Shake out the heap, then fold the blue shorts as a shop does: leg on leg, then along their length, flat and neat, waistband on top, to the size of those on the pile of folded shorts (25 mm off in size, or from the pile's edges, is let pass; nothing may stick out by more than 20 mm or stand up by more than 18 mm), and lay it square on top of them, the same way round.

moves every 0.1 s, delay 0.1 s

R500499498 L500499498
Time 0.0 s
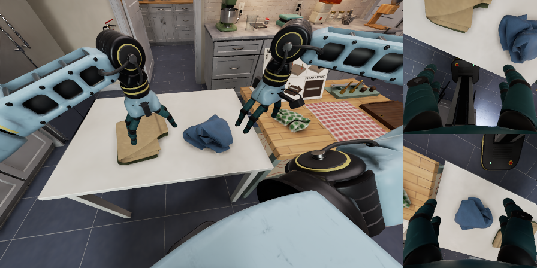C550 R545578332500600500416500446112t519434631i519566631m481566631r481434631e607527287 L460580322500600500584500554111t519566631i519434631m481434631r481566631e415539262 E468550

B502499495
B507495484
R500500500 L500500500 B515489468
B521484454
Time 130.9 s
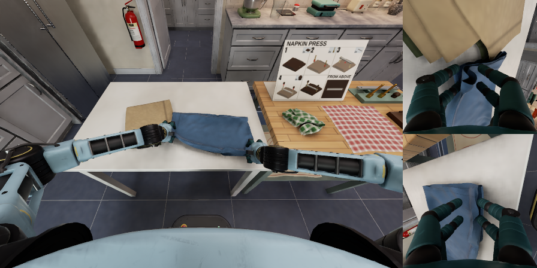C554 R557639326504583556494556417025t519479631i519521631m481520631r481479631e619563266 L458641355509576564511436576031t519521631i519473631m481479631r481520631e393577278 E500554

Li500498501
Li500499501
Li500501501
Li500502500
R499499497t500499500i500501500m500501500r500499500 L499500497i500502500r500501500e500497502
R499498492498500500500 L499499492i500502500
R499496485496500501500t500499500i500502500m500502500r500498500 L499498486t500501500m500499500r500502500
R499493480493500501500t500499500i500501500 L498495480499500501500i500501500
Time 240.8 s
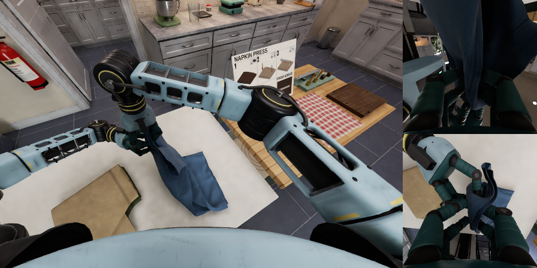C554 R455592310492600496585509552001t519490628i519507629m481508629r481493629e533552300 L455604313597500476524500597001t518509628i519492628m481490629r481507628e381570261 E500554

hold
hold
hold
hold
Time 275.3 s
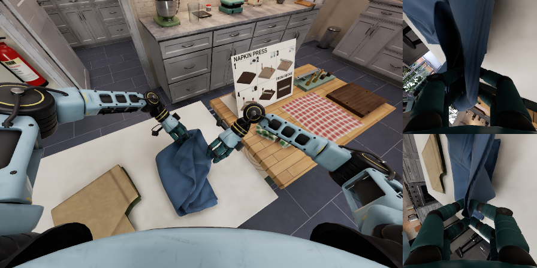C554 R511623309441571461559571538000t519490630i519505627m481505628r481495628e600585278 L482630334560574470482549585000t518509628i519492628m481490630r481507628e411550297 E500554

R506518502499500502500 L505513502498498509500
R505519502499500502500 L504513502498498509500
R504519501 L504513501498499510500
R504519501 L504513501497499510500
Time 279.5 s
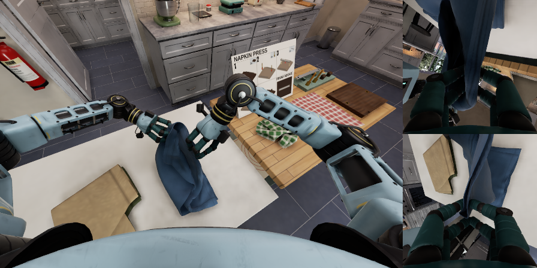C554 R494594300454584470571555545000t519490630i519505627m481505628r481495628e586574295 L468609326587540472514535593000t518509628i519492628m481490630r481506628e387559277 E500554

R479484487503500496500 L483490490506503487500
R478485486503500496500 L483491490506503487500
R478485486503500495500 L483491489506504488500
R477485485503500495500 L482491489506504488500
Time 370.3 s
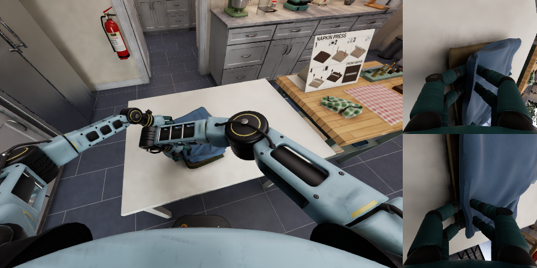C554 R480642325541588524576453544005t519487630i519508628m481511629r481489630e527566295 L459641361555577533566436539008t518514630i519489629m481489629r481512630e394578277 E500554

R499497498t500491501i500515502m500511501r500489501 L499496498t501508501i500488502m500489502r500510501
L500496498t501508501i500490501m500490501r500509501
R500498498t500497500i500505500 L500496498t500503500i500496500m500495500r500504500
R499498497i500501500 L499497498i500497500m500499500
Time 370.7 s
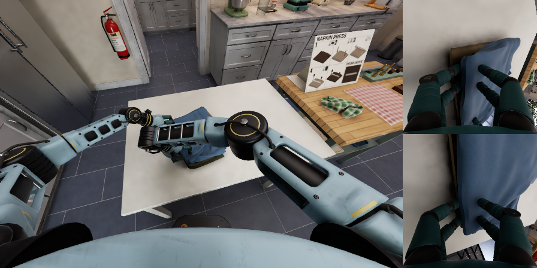C554 R479641325541588524576453544029t519478631i519523631m481522631r481478631e527566295 L459641360556577532566436538030t519524631i519477631m481477631r481523631e394577277 E500554

R496498496499500502500 L496498496i500499500
R493498495498500504500 L493498494i500501500
R491498493497500505500 L491499493i500501500
R491498492497500505500 L490498492
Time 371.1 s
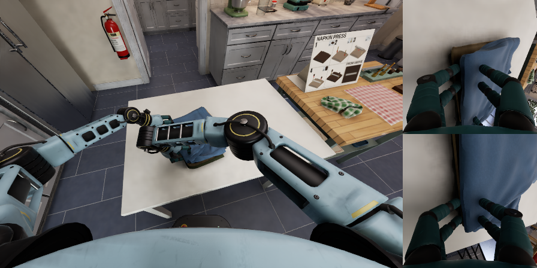C554 R477641323538590523577456545030t519477631i519523631m481523631r481477631e526565295 L457640359556577532566436538031t518523631i519476631m481477631r481523631e392577275 E500554

R491497492497500505500 L490497492
R491496493497500505500 L490496492
R492493494497500505500 L492493493
R494490495497500505500 L493490494
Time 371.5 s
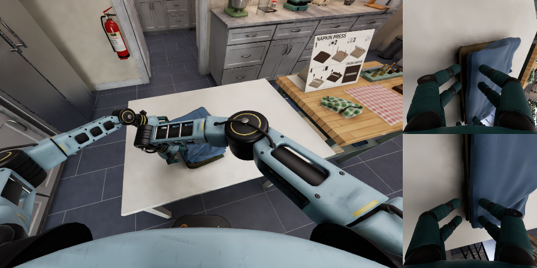C554 R473640321533592519580462547030t519477631i519523631m481523631r481477631e527565295 L453639357556577532566436538030t518523631i519477631m481477631r481523631e389575273 E500554

R496486496498500505500 L495485496
R497483496498500505500 L496483497
R498487497 L498487497
hold
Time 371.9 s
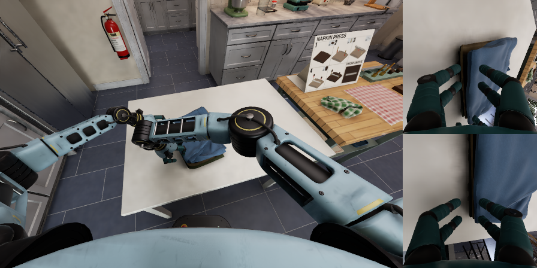C554 R471636320527595516582468548030t519477631i519523631m481523631r481477631e529563297 L451634356556577532566436538030t518523631i519477631m481477631r481523631e387573271 E500554

hold
hold
R501499499
hold
L502499499
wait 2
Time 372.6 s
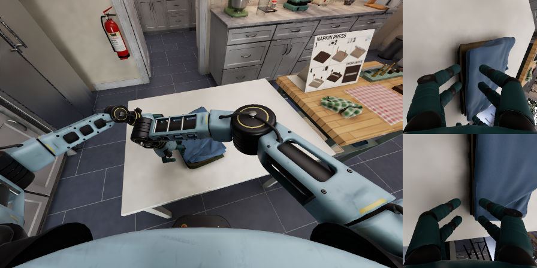C554 R471635320527595516582469548030t519477631i519523631m481523631r481477631e529562297 L451634355556577532566436538030t518523631i519477631m481477631r481523631e387573271 E500554

hold
R506492505498500503500t500497500i500503500m500503500r500497500 L503494501499500502500t500502500i500498500m500498500r500502500
R512484511497500505500t500494500i500506500m500507500r500493500 L504489504497499505500t500505500i500495500m500494500r500505500
R520476520496499507500t500492500i500508500m500509500r500491500 L506484506495499508500i500495500r500505500
R525473526495499509500t500495500m500506500r500495500 L507481508494499510500t500505500i500494500m500494500r500506500
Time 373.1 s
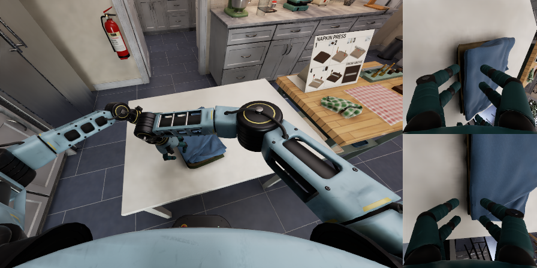C554 R474630323522597513583474549041t519471631i519528631m481528631r481471631e535560300 L452631357552580530569440540038t518527631i519473631m481473631r481527631e388572274 E500554

R529473532494499509500t500492500i500509500m500508500r500492500 L507481508494499511500t500505500i500495500m500495500r500505500
R529475534495500508500t500495500i500506500r500494500 L506484508494499512500t500506500i500494500m500495500r500506500
R530478536496500507500t500492500i500509500m500509500r500491500 L506487508494499511500t500505500i500494500m500495500r500505500
R529482537496500506500t500495500i500505500m500505500r500494500 L506489508494499510500t500505500i500494500m500494500r500506500
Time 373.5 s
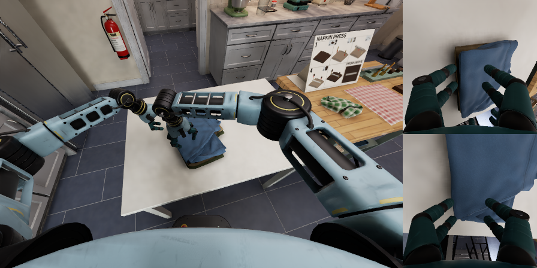C554 R483622335512599507585486551056t519464631i519536631m481536631r481464631e547556304 L453626360541588524576453545050t518534631i519467631m481467631r481533631e392569280 E500554

R527486534497500505500t500493500i500507500m500507500r500493500 L506493506495499509500r500504500
R522491527498500504500t500496500 L505495504496499507500
R514495516m500503500 L503497502498500505500m500499500
hold
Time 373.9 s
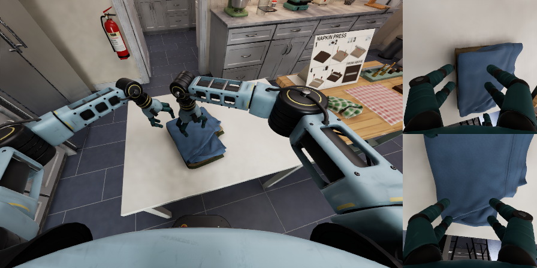C554 R490618345507600504585492551068t519458631i519542631m481542631r481458631e553555304 L454624361532593520579462548057t518537631i519463631m481463631r481537631e397567285 E500554

L501499499500500501500
R501499499
hold
hold
hold
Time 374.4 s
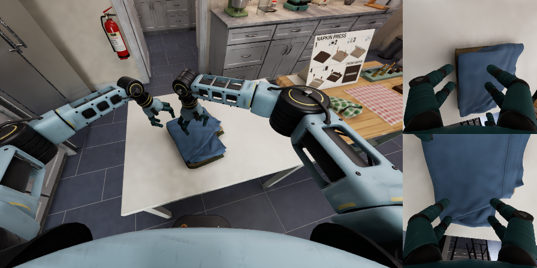C554 R491618346507600504585492551069t519458631i519543631m481542631r481457631e553555305 L455624362532593519579463548057t518537631i519463631m481463631r481537631e397567286 E500554

R508499506499500501500t500499500i500501500m500502500r500499500 L502499501499500502500t500501500i500499500m500499500r500501500
R515499514498500503500t500497500i500503500m500503500r500497500 L504499504498500504500t500503500i500497500m500497500r500503500
R525499524497500505500t500497500m500503500 L506499507496500507500
R533500531496500507500t500496500i500504500m500504500r500496500 L508499510494500510500t500504500i500496500m500496500r500504500
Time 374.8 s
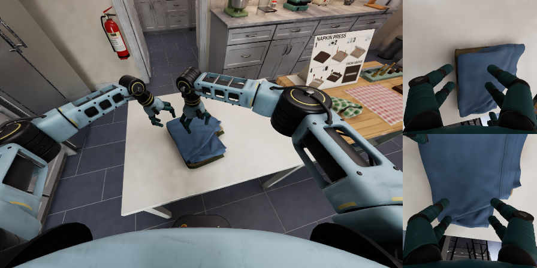C554 R495618350504600502586495551073t519455631i519545631m481544631r481455631e555555305 L456624363528594517581467549061t518539631i519461631m481461631r481539631e400566288 E500554

R537499535496500508500 L508498511494500511500
R537499535496500508500t500497500i500503500m500503500r500497500 L508499511494500511500t500503500i500497500m500497500r500504500
R532499530497500506500 L507499509495500510500
R525499524498500505500 L505499506496500508500r500502500
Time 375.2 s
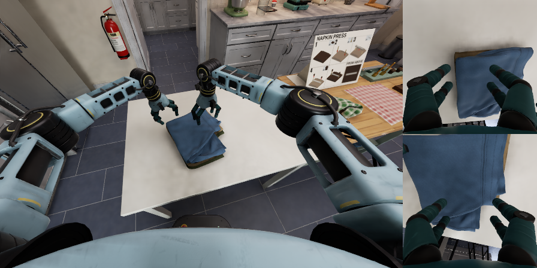C554 R506618362495600496586506551080t519452631i519548631m481548631r481452631e558556304 L457624367516598509584481551068t518542631i519458631m481458631r481542631e410564295 E500554

R516499514m500501500 L503498503m500499500
hold
L501499499500500501500
hold
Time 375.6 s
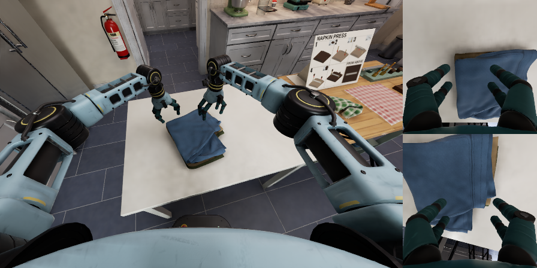C554 R510618366492600495585509551080t519452631i519548631m481548631r481452631e557557304 L458624368512599507585486551068t518543631i519458631m481458631r481543631e414563297 E500554

hold
B501500501
B506496507
L500499499 B516490519
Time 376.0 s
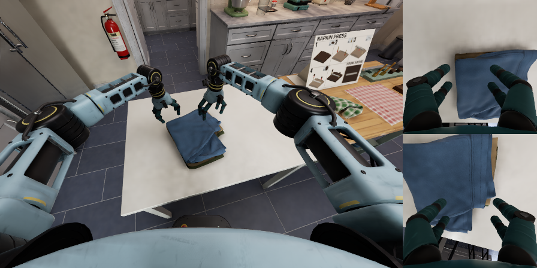C554 R510617366493600496585508551080t519452631i519548631m481548631r481452631e557557305 L458624368512599507585486551068t518543631i519458631m481458631r481543631e414564298 E500554

B528483531
B538478541
B543474547
B544474548
